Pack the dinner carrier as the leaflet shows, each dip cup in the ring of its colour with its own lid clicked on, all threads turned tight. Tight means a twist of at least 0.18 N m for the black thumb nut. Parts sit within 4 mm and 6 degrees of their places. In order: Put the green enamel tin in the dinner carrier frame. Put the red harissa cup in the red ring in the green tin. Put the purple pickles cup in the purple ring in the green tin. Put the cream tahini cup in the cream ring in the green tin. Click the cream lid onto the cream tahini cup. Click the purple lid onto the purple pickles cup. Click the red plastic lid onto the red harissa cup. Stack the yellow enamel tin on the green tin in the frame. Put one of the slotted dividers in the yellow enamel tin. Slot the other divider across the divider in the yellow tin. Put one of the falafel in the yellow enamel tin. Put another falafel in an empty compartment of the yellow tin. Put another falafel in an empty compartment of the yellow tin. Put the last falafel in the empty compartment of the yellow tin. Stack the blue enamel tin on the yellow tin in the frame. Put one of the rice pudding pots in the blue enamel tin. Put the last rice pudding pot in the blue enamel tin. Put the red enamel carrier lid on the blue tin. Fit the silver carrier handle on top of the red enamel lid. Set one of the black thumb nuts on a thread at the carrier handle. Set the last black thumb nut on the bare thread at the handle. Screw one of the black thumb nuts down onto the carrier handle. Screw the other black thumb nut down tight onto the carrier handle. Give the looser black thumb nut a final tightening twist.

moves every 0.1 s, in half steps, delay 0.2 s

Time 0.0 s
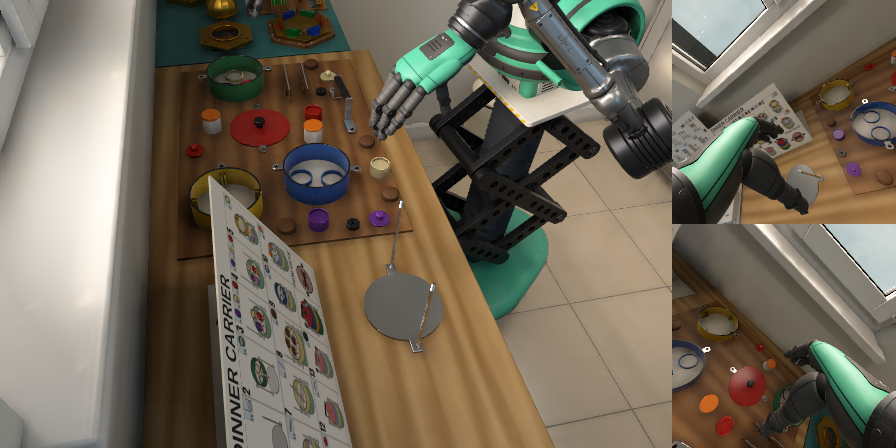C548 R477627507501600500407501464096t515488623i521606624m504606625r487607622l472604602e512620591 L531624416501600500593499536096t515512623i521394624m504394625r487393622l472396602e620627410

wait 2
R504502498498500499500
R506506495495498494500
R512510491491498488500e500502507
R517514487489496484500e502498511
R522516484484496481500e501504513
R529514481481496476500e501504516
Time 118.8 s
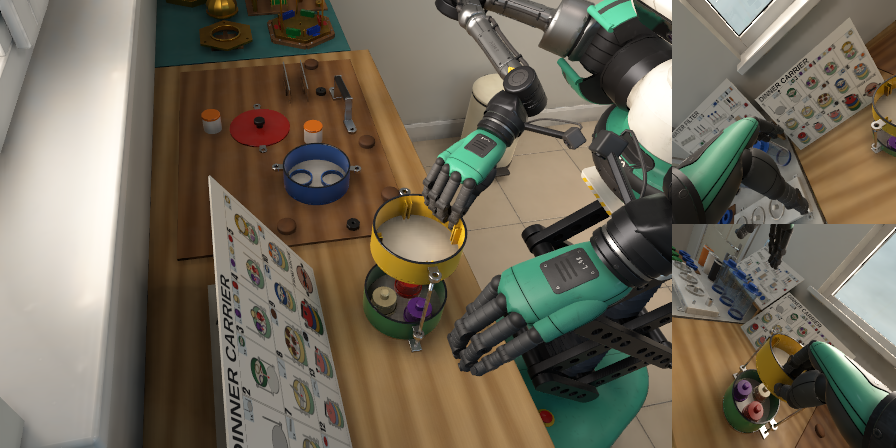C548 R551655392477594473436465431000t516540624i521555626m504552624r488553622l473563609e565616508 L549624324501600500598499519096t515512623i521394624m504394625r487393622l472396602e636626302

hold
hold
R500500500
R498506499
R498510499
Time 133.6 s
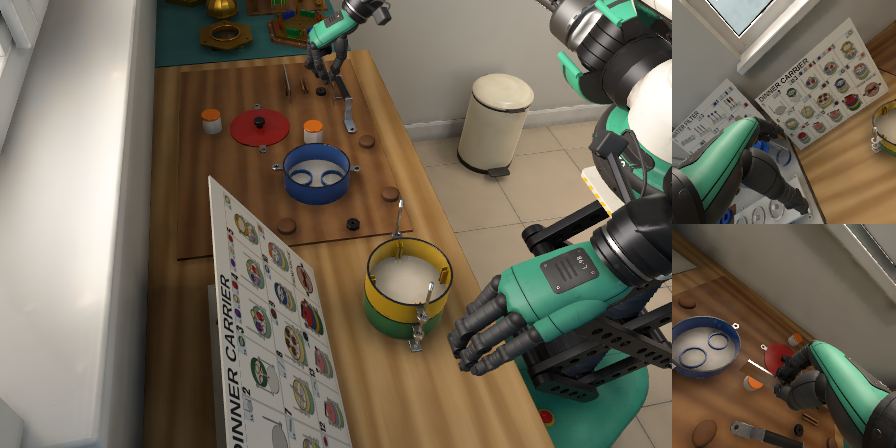C548 R499659496500600498402500482000t515539624i524551626m506552626r490543556l478541551e596621545 L549624324501600499598499519096t515512623i521394624m504394625r487393622l472396602e636627302

R533464395e466474472
R533466395e464472468
R532466392e460466460
R533470391e457464454
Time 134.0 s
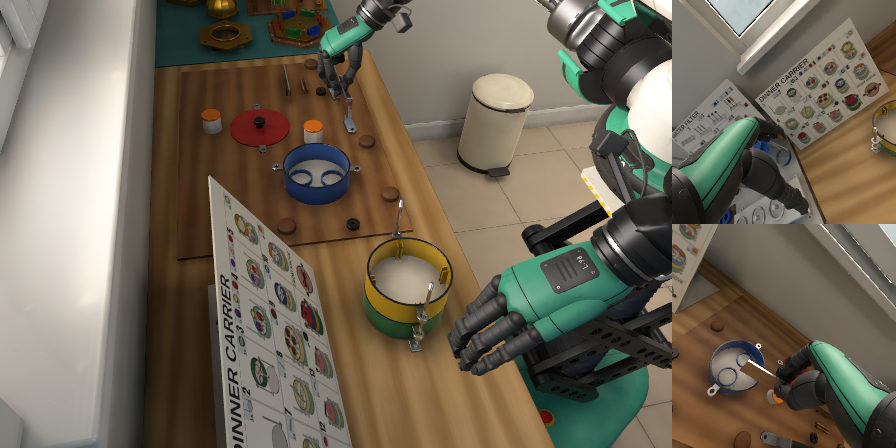C548 R505652477500600499402500482000t515539624i524551626m506552625r490543556l478541551e590617540 L549624324501600499598499519096t515512623i521394624m504394625r487393622l472396602e635627302

R533474391e458464449
R532474392e458462442
R533478391e459464438
R533480391e459466430
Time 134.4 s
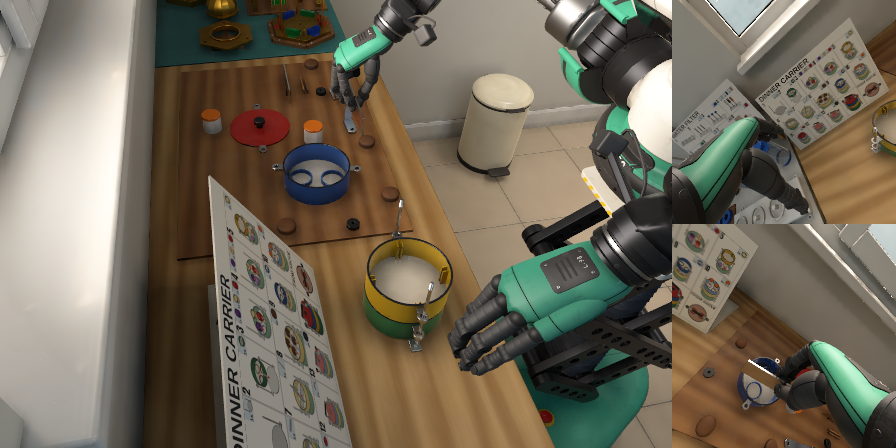C548 R513646453500600499402500481000t515539624i524551626m506552626r490543556l478541551e582610531 L549624324501600499598499519096t515512623i521394624m504394625r487393622l472396602e636626302

R535484389497498500500e461470424
R533486391e467470423
R532486389t503519492e470470416
R533486388e474468407
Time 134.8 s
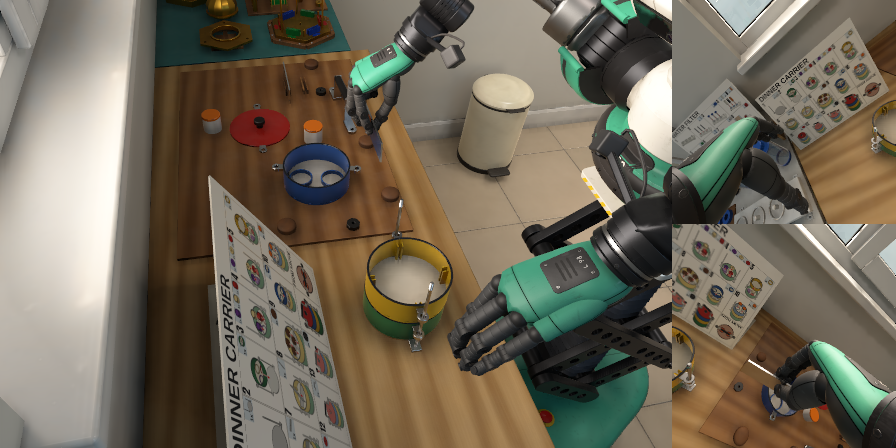C548 R519642431500600498402500481000t515539624i524551626m506552626r490543556l478541551e574603518 L549624324501600499598499519096t515512623i521394624m504394625r487393622l472396602e635627302

R535488389
R535486389
R533492391
R534500393
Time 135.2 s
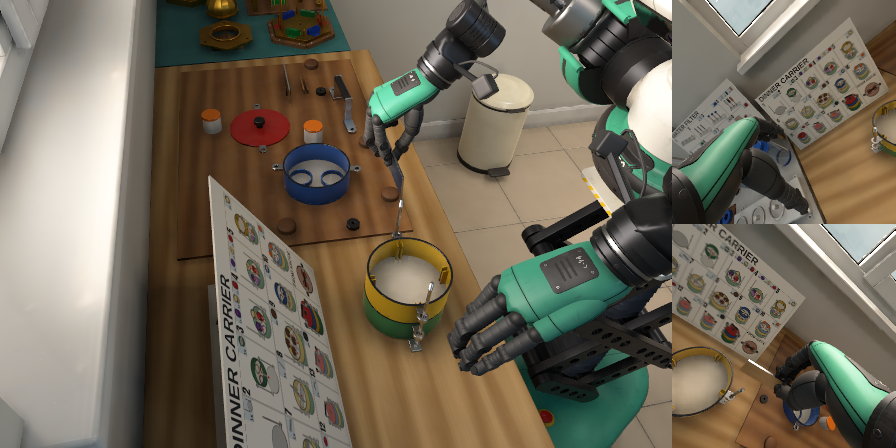C548 R526639409500600498402500481000t515539624i524551626m506552625r490543556l478541551e568597500 L549624324501600499598499519096t515512623i521394624m504394625r487393622l472396602e635627302

R529528407e497498413
R522562429
R511594461
R505606486
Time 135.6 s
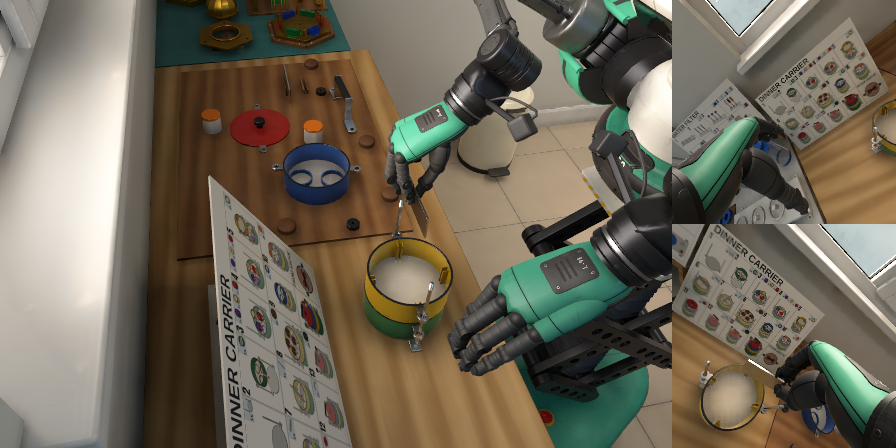C548 R532639390501600498402500481000t515539624i524551626m506552625r490543556l478541551e567595480 L549624324501600499598499519096t515512623i521394624m504394625r487393622l472396602e636626302

R500596500e487532498
R500572503
R502538501
hold
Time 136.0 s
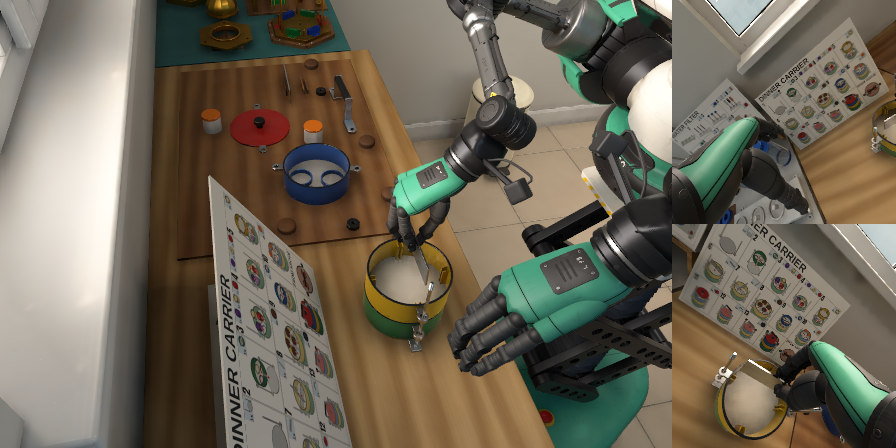C548 R535658383501600498402500481000t515539624i524551626m506552625r490543556l478541551e564602475 L549624324501600499598499519096t515512623i521394624m504394625r487393622l472396602e636626302

hold
hold
hold
hold
R500498500
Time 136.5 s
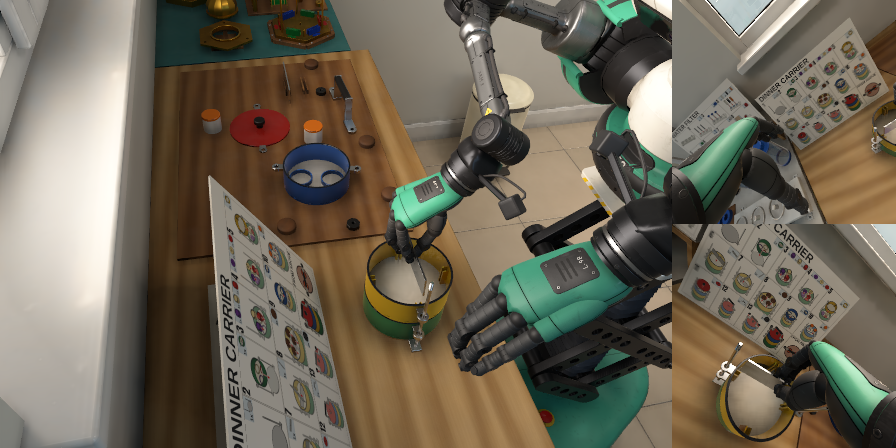C548 R535665383501600498402500481000t515539624i524551626m506552625r490543556l478541551e563604475 L549624324501600500598499519096t515512623i521394624m504394625r487393622l472396602e636626302

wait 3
R501502498505500504500
R504504495511504508500
R506508492516506509500
R506508492514506508500
R502510497509504504500
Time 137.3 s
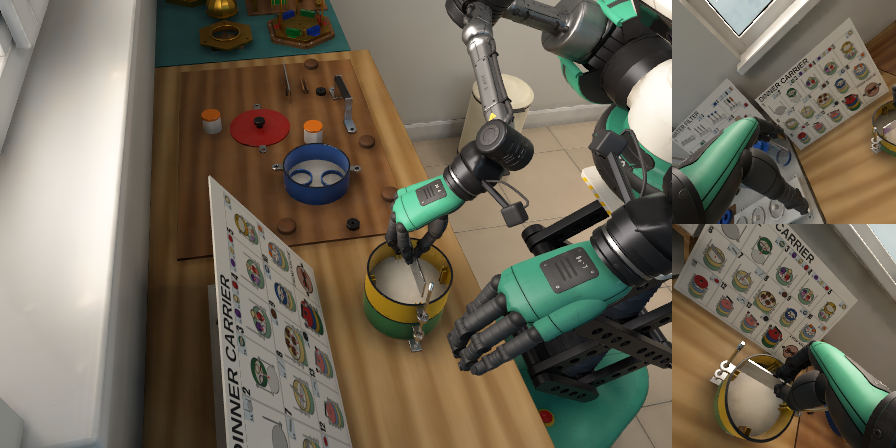C548 R535665383497600502402498482000t515539624i524551626m506552625r490543556l478541551e564603473 L549624324501600499598499519096t515512623i521394624m504394625r487393622l472396602e636626302

R500512500
R500510500
R501506496
R501504496493500500500
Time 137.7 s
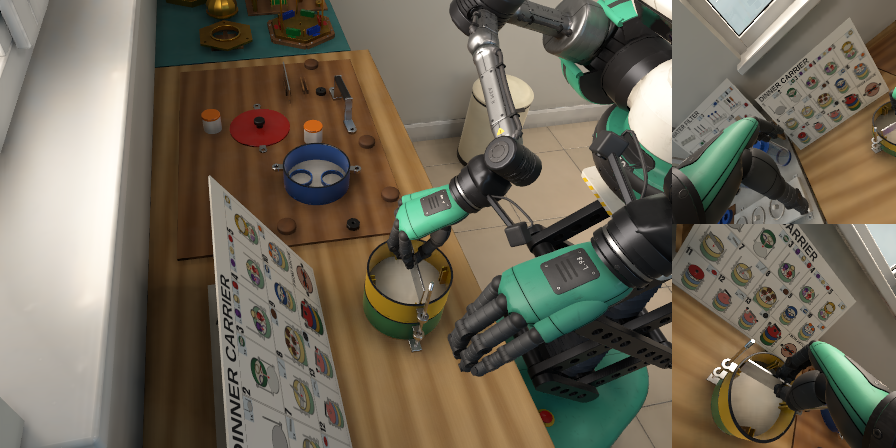C548 R535668382495600508401496484000t515539624i524551626m506552625r490543556l478541551e565603467 L549624324501600499598499519096t515512623i521394624m504394625r487393622l472396602e636626302

R500506503481500499500
R501508508480500497500
R500508507
R500508503
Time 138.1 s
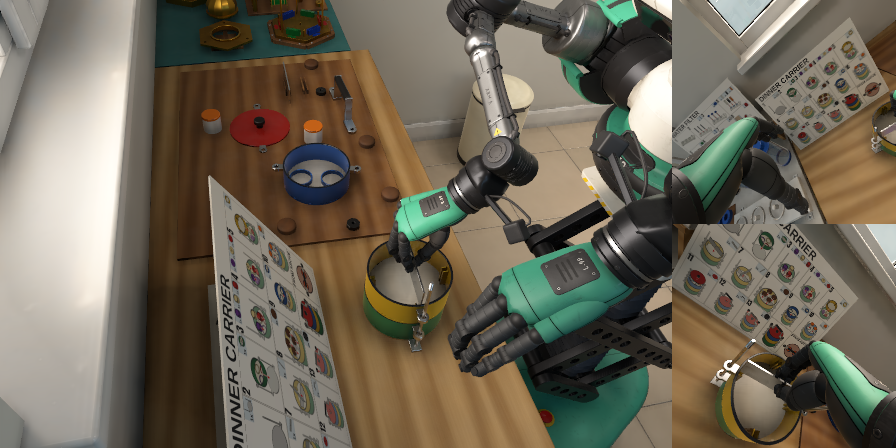C548 R535669382495600500401495485000t515539624i524551626m506552625r490543556l478541551e564604469 L549624324501600500598499519096t515512623i521394624m504394625r487393622l472396602e636626302

R499506502
R502504501
R503502502
R504502501
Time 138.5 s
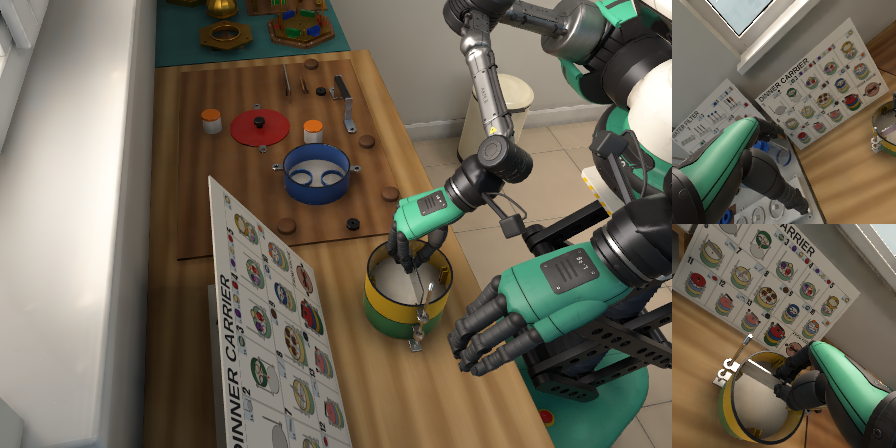C548 R535671382496600498401496485000t515539624i524551626m506552625r490543556l478541551e563606472 L549624324501600500598499519096t515512623i521394624m504394625r487393622l472396602e636626302

R502502501
R500502500
R496504499e501496498
R496504499
